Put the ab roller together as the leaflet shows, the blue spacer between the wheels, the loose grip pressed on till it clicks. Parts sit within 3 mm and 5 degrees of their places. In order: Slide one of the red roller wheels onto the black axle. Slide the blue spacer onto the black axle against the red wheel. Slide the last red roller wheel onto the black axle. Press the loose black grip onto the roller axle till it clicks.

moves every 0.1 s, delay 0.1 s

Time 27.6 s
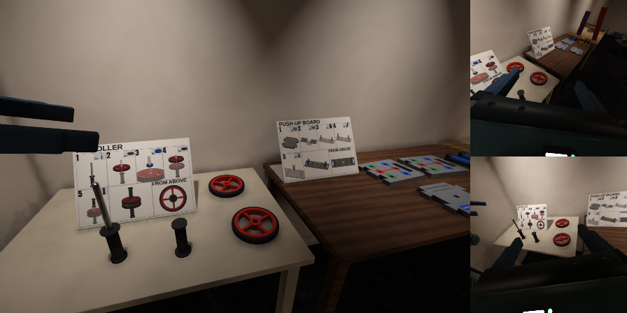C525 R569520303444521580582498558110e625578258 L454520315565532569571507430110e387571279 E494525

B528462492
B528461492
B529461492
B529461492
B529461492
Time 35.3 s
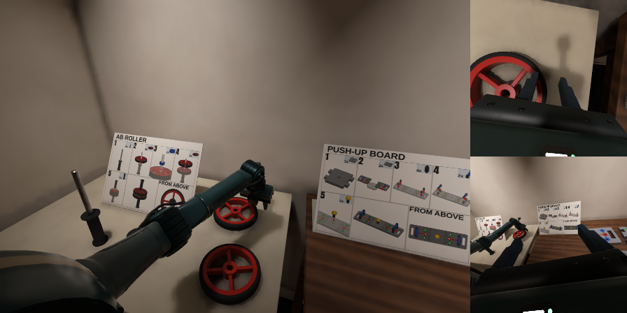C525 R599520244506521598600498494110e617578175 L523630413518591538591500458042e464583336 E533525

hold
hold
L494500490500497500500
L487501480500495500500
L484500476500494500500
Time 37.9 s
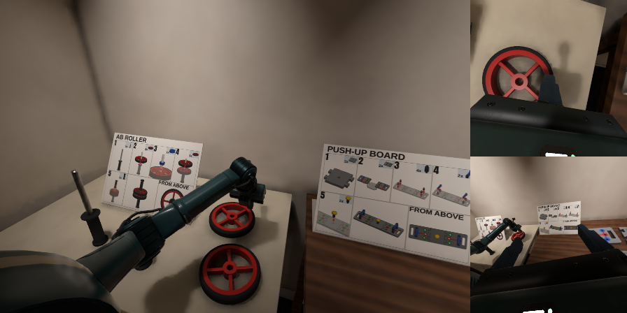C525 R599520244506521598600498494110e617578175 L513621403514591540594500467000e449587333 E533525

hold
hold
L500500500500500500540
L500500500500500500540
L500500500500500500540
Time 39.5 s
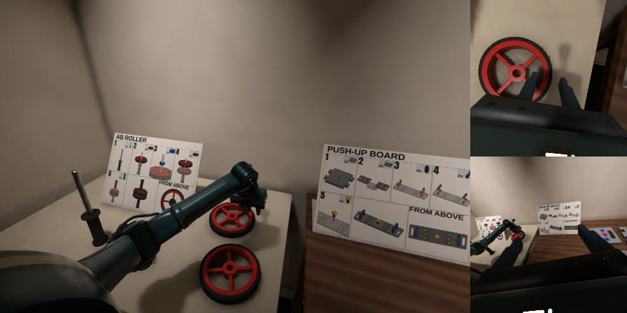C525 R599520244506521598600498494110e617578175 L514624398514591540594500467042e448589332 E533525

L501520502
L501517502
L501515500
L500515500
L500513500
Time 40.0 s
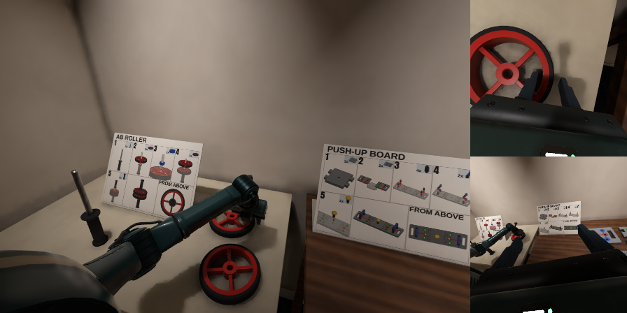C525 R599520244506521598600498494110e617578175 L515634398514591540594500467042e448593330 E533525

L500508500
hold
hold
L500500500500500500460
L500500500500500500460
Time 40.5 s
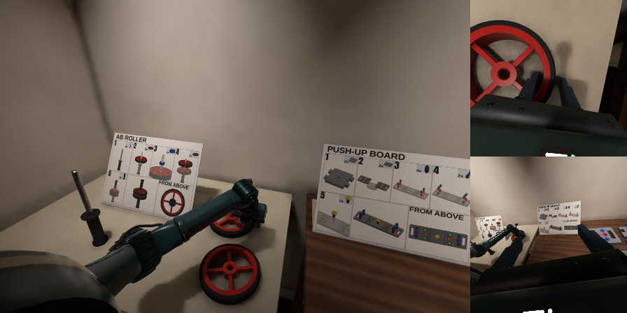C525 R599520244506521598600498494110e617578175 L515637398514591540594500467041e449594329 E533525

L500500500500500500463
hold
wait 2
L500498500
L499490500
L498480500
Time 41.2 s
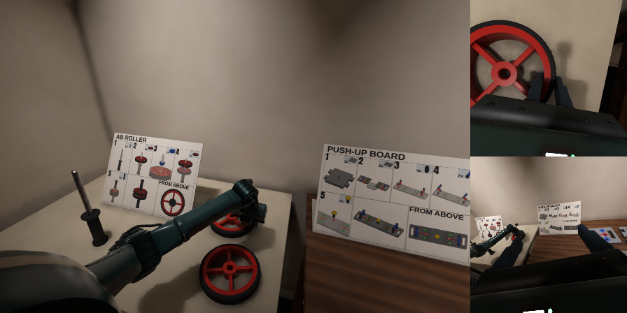C525 R599520244506521598600498494110e617578175 L515637398514591540594500467024e448594329 E533525

L496472499
L493468499
L492472499
L493480499
L497489499
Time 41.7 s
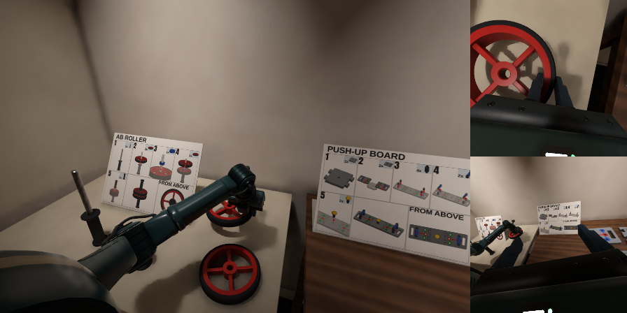C525 R599520244506521598600498494110e617578175 L512623397514591540594500467024e445589332 E533525

hold
hold
hold
L495490495501498501500
L489478490501497501500
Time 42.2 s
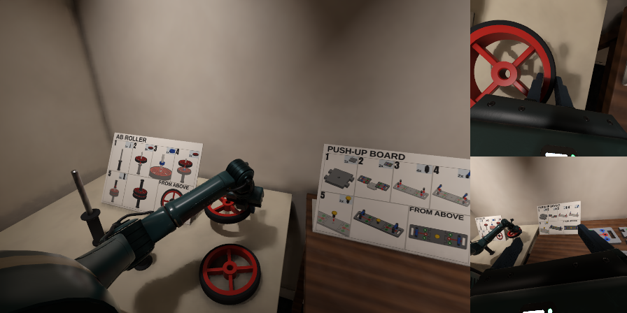C525 R599520244506521597600498494110e617578174 L510619396514591540595500468024e444588332 E533525

L484467485500496500500e488496500
L480460482499494500500e486492502
L476457481500493501500e479481505
L472456482500493501500e472473506
L469458482499493500500e471470505
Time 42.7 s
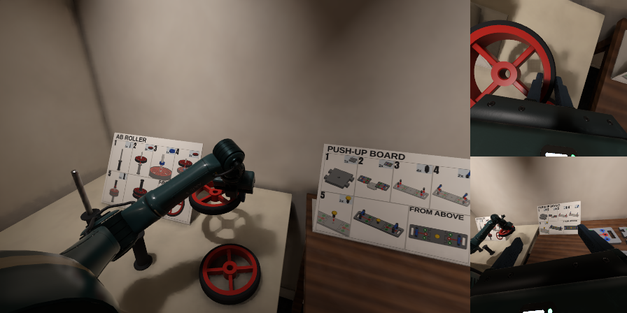C525 R599520244506521598600498494110e617578175 L499598387509590542598500479024e433581333 E533525

L467460483499492501500e468467502
L463462485500492501500e466463498
L460464487500492501500e463464493
L456467489499493500500e464468488
L453470491499493500500e464473483
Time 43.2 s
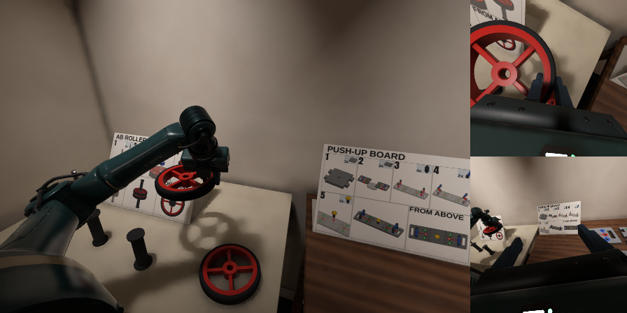C525 R599520244506521598600498494110e617578175 L478578379503590543600500493024e414562331 E533525

L451474493500493501500e465478479
L449479496500493501500
L447484499500493501500
L446487500500493500500
L446489501500493500500
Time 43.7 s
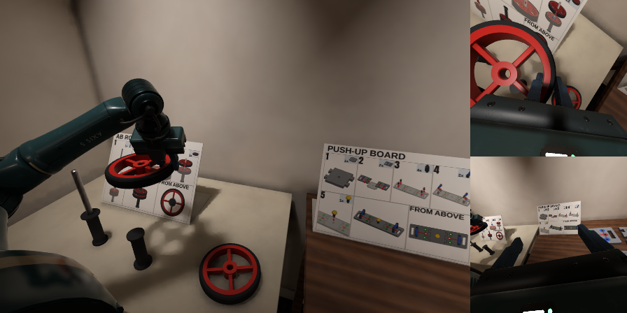C525 R599520244506521598600498494110e617578174 L453568377498590543600500505024e398552319 E533525

L445490502500493501500e475465460
L445491503500493501500
L447491503500493501500
L452491502500494501500
L460493501500495501500
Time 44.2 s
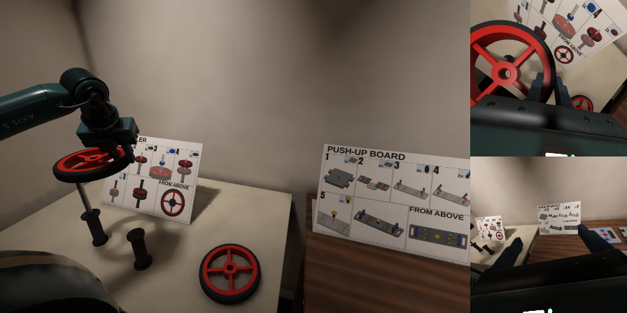C525 R599520244506521598600498494110e617578175 L424563378493591542598500518024e386535298 E533525

L473498501500497501500
L485502501500498501500
L494504500
L498505499
L500503500
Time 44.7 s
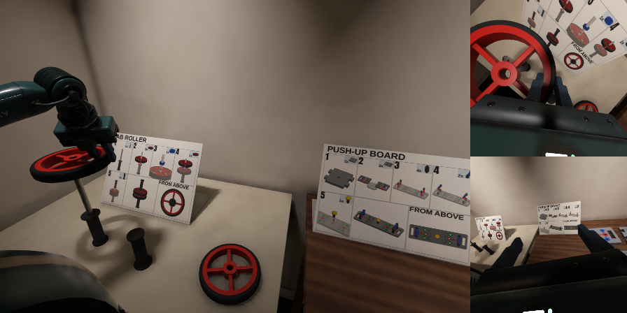C525 R599520244506521598600498494110e617578175 L413564379491591541598500522024e384531291 E533525

hold
hold
hold
L491502505
L483506512
L482508513
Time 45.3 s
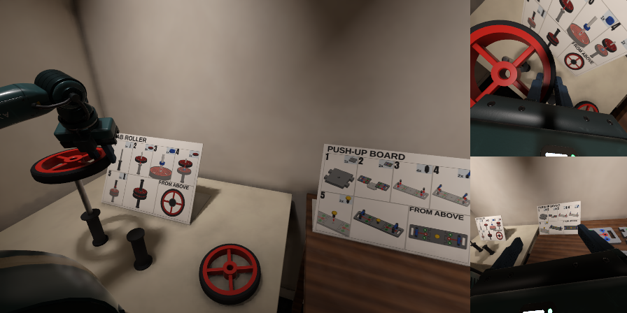C525 R599520244506521598600498494110e617578175 L412565380491591541598500522024e384531291 E533525

L486508510
L492509505
L497510502
L499511500
L500513499
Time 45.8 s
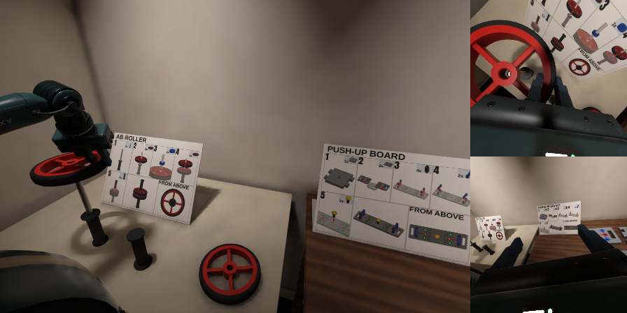C525 R599520244506521598600498494110e617578175 L405570384491591541598500522024e384532292 E533525

L500519500
L500526500
L500531500
L500533499
L500534499
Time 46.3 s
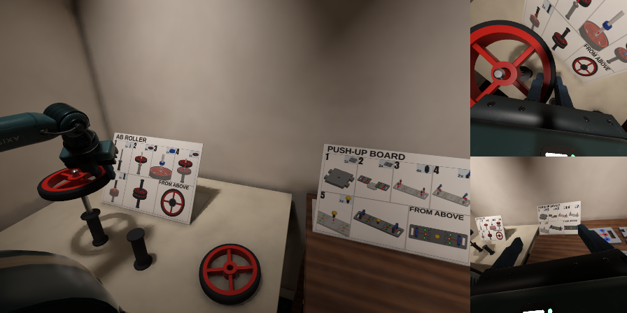C525 R599520244506521598600498494110e617578175 L405583385491591541598500522024e384531291 E533525

L500534500
L500534500
L500532500
L500525499e501507506
L500518499
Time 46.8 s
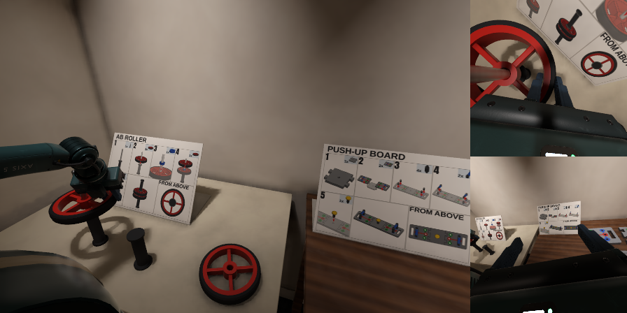C525 R599520244506521598600498494110e617578175 L405603384491591541598500522024e384533294 E533525

L500512500
L499509500
L500505500
hold
hold
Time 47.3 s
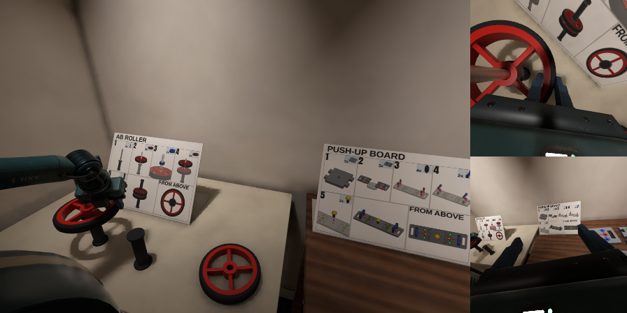C525 R599520244506521598600498494110e617578175 L405608384490590541598501522024e384534295 E533525

hold
L500502500500500499518
hold
hold
hold
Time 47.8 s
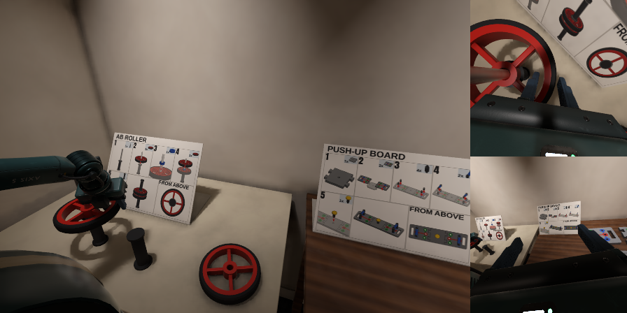C525 R599520244506521598600498494110e617578175 L405609384490591541598500522041e385534295 E533525

hold
hold
L500493500
L500482499
L503472497500501500505
L507465495500502500500
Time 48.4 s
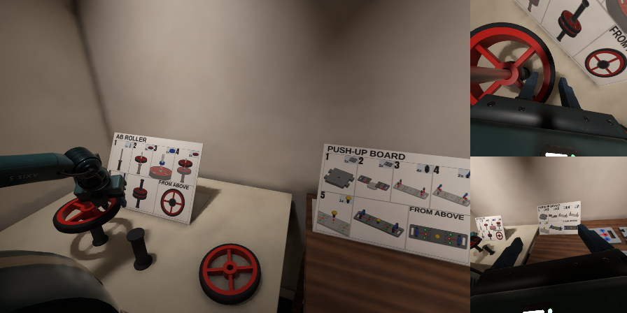C525 R599520244506521598600498494110e617578175 L406605384491591541598500522042e384533294 E533525

L516462493501504500506
L525461492502506500500
L531461494502508500505
L532461501501508500500e501508509
L531462512501509500503e505515522
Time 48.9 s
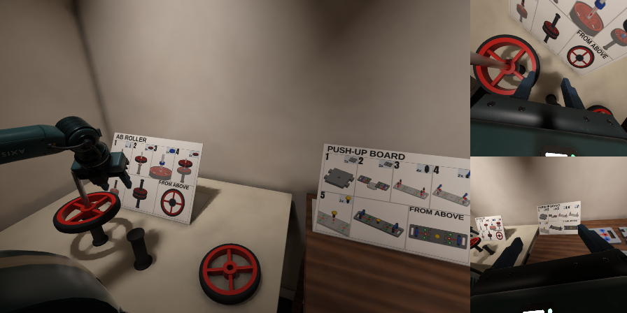C525 R599520244506521598600498494110e617578175 L418582381495589545599500511053e384532292 E533525

L529466524502509500500e511521535
L526470533502510500500e517528543
L523472539503510500500
L520476540503510500500
L518480540503509500500e538530547
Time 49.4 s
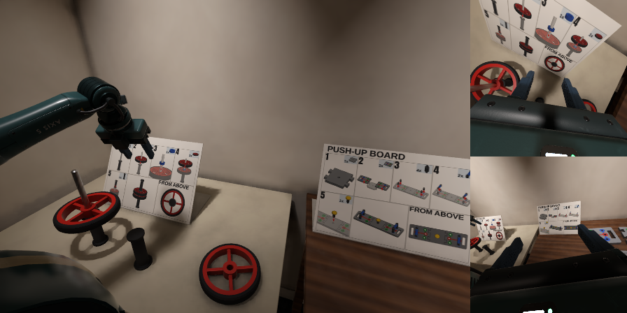C525 R599520244506521598600498494110e617578175 L431566395503588547600499495056e391544309 E533525

L515484535502507501500e537517538
L511488527502505501500
L507492517
L502497508
hold
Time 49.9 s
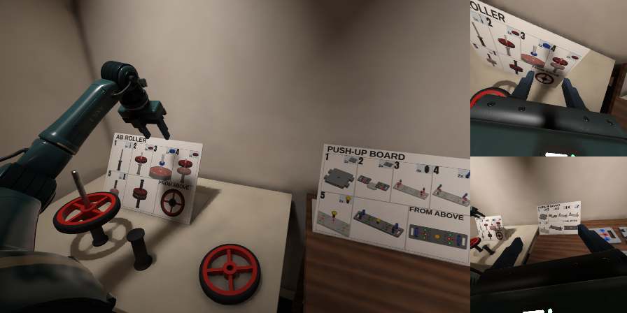C525 R599521244506521598600498494110e617578175 L438558411509587549599500483056e408553328 E533525

hold
hold
B500501500
B499505500
B499510500
B499515500
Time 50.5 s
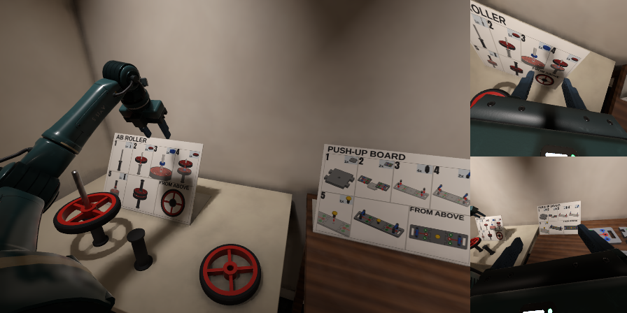C525 R599521244506521598600498494110e617578175 L438558411508587549599500483056e408553328 E533525

B498520500
L500500500500501500500 B497524499
B497528499
B497531500
B497533500
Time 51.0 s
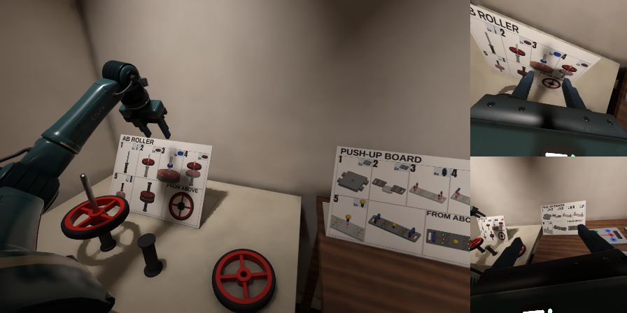C525 R599521244506521598600498494110e617578175 L438558411509587549598500482056e408553328 E533525

B497535499
B497536499
B497536499
B497535500
B497534500
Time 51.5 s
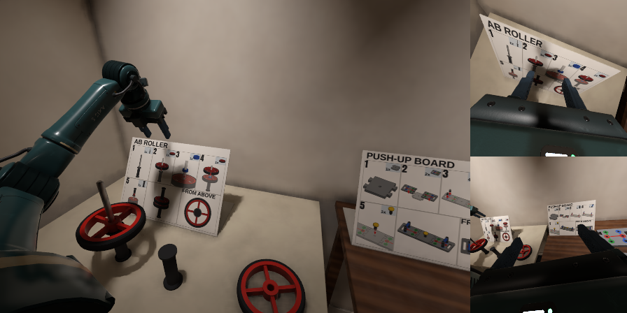C525 R599520244506521598600498494110e615578176 L438558411509587549598500482056e406553328 E533525

B497533499
B497530499
B497526500
B497522500
B498519500
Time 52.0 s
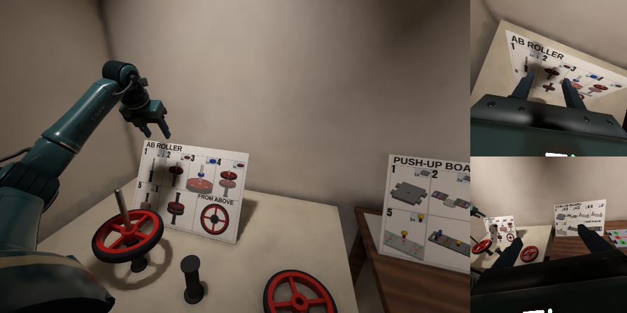C525 R599520244506521598600498494110e616578175 L438558411509587549598500482056e407553328 E533525

B499514500
B500509500
hold
B500503499
B500506499
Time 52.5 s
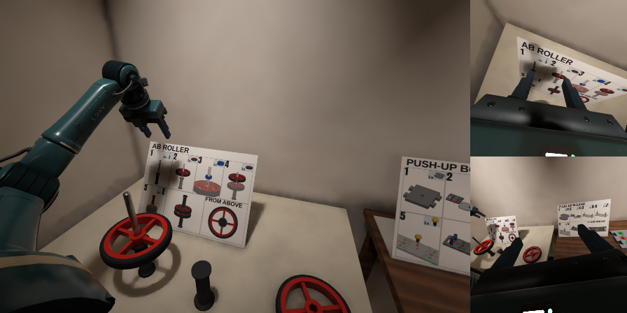C525 R599520244506521598600498494110e617578175 L438558411509587549598500482056e408553328 E533525

B502511500
L499501501 B503517500
B503522499
B504525499
B504528499
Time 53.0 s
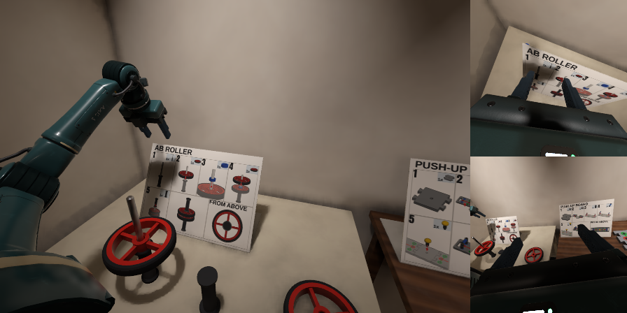C525 R599521244506521598600498494110e616578176 L438558411509587549598500482056e407553329 E533525

B505531499
B505534499
B505535499
B505536499
B506536499
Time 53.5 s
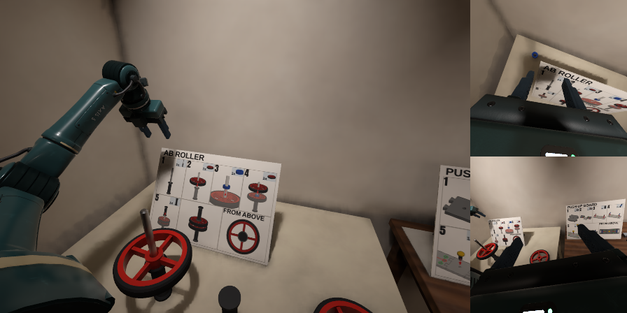C525 R599521244506521598600498494110e617578175 L438558411509587549598500482056e408553328 E533525

B506536499
B505535499
B505533499
B505530499
B504527499
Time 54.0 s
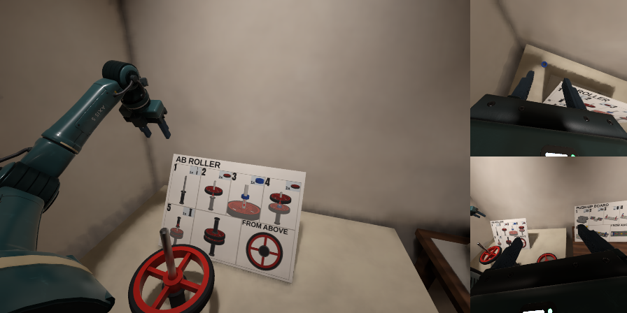C525 R599520244506521598600498494110e617578175 L438558411509587549598500482056e408553328 E533525

B503523500
B503519500
B503515500
B502510499
B501505500
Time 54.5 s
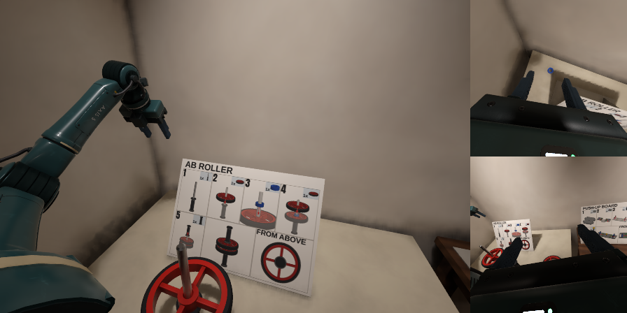C525 R599520244506521598600498494110e617578175 L438558411509587549598500482056e408553328 E533525

hold
hold
hold
hold
L498510504500502500500
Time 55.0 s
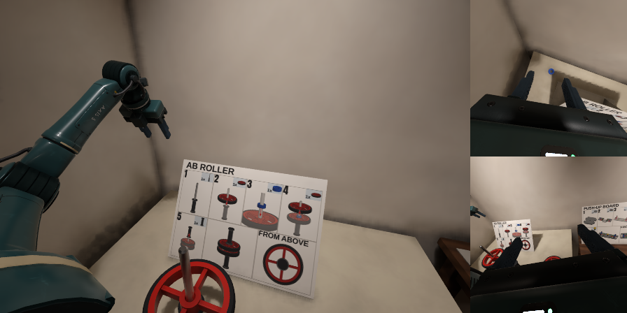C525 R599521244506521598600498494110e617578175 L438558411509587549598500482056e408553328 E533525

L497521510501504500500
L495532515501505500500
L494538517502506499500
L494543518502508499500
L495545519502509499500
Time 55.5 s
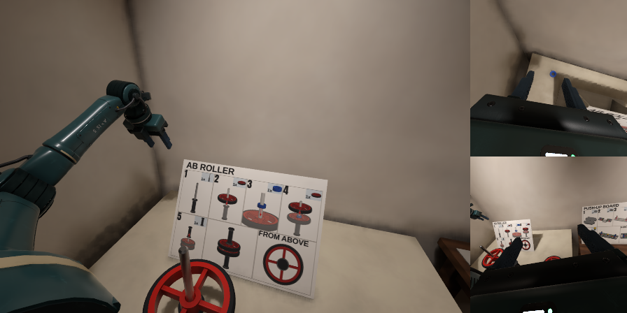C525 R599521244506521598600498494110e617578175 L436573418514585550596500473056e405557325 E533525

L498546519503510499500
L499546518503511500500
L502546515502509500500
L507547512502506500500
L516544506502506500500
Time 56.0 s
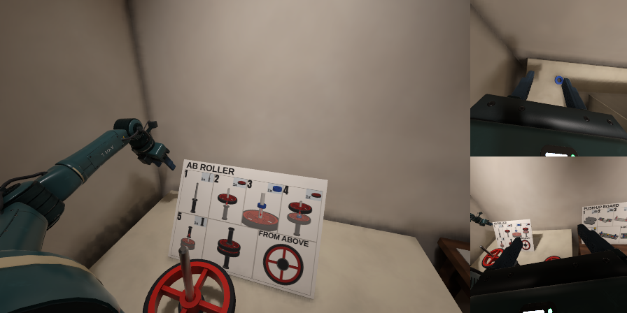C525 R599521244506521598600498494110e617578175 L435596427524584549591499457056e408563327 E533525

L525540499501506499500
L528536495501506499500
L526532496501505500500
L518528500
L509526503
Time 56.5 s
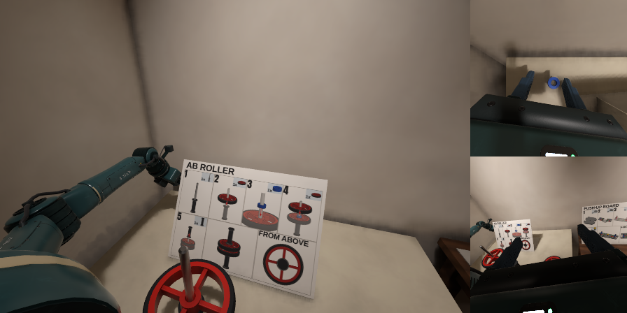C525 R599521244506521598600498494110e617578175 L447618427530582548585500448056e413572327 E533525

L503521503
L500515502
L500508500
L500503500
hold
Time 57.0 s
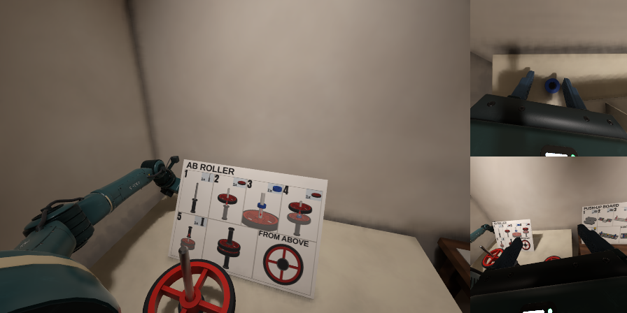C525 R599521244506521598600498494110e617578175 L450628428530582548585500448056e417576328 E533525

hold
L504506496
L507512492
L506515493
L504513496
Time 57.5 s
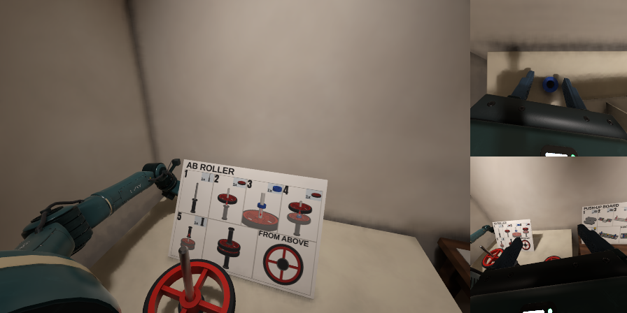C525 R599521244506521598600498494110e617578175 L451631426530582548585500448056e416577327 E533525

L502514497
L501512499
L500507500
hold
L500500500
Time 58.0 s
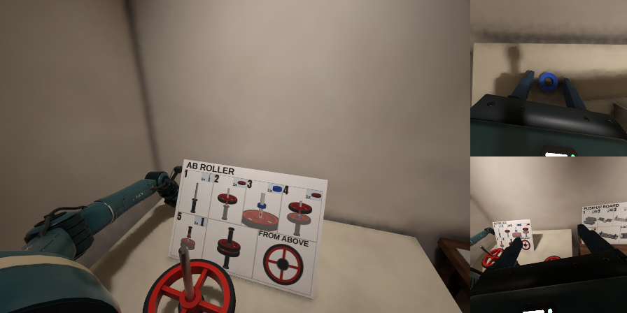C525 R599521244506521598600498494110e617578175 L453637425530582548585500448056e417579327 E533525

L500500500500500500460
L500500500500500500460
L500500500500500500460
L500500500500500500460
L500500500500500500462
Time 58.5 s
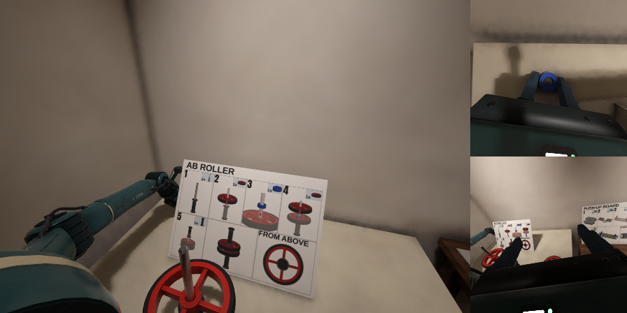C525 R599521244506521598600498494110e617578175 L453637425530582548585500448035e417579327 E533525

hold
L500498500
L500491500
L500481500
L500473500
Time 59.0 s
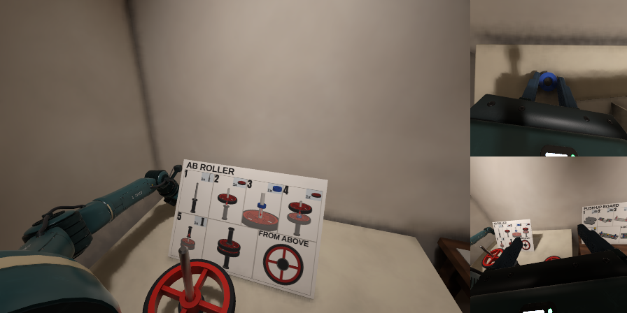C525 R599521244506521598600498494110e617578175 L452635425530582548585500448034e417578327 E533525

L500470500
L500474499
L500480499500501500500
L500489500
hold
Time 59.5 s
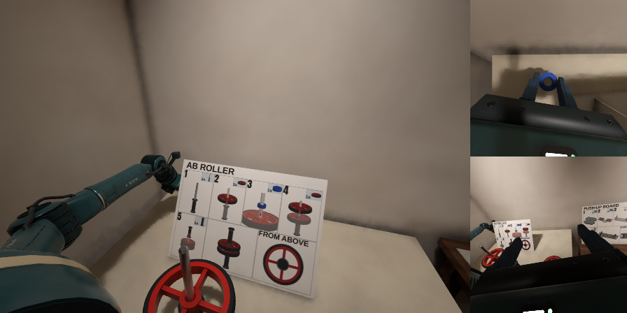C525 R599521244506521598600498494110e617578175 L452621425530582548585500447034e413573327 E533525

hold
L495491496
L489481490
L483471485
L480465481
